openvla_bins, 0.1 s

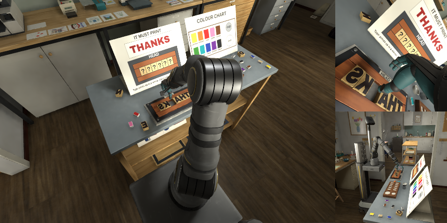R -2 -97 806, 7 58 81, -45 -71 54, 59, tips 13 4 105, 18 75 105, 3 75 105. Base. Camera 665, 0 -60 -80

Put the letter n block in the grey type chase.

109 127 129 128 133 136 186 128 128 128 128 128 128 128 128 128 128 128 128
